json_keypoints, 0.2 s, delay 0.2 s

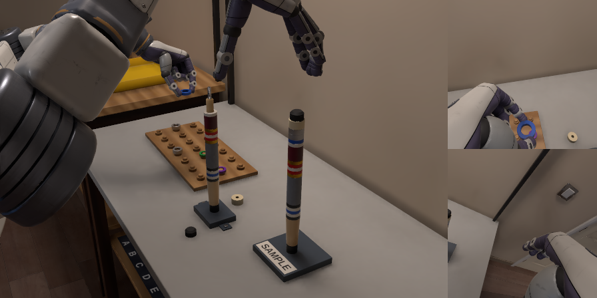R 556 -188 1226, 0 0 -100, 100 0 0, 96, tips 15 -12 123, 21 106 124, 4 106 125, -13 107 122, -28 104 102. L 509 382 1004, 23 -44 -87, -89 -46 0, 12, tips 15 -28 124, 16 -65 125, 7 -45 63, -10 -43 56, -22 -42 50. Base. Camera 386 -806 1424, 16 88 -44, 98 -19 -3
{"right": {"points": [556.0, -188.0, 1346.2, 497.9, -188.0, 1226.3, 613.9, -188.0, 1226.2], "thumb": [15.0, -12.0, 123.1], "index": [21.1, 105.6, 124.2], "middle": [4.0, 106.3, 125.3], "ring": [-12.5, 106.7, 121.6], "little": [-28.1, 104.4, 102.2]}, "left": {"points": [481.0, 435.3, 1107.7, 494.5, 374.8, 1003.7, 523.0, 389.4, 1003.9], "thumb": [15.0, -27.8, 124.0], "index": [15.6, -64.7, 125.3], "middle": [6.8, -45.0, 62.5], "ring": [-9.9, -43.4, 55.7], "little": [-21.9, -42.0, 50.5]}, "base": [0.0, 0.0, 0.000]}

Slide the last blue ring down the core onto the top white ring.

{"right": {"points": [556.1, -188.2, 1346.2, 498.0, -188.1, 1226.3, 614.0, -188.0, 1226.1]}, "left": {"points": [498.1, 351.7, 1163.2, 516.7, 293.5, 1059.4, 534.5, 302.6, 1059.4], "thumb": [16.8, -42.3, 120.1], "index": [17.5, -50.8, 120.9], "middle": [6.8, -44.5, 62.8], "ring": [-10.3, -42.8, 55.9], "little": [-21.3, -41.5, 50.8]}, "base": [0.0, 0.1, 0.000]}
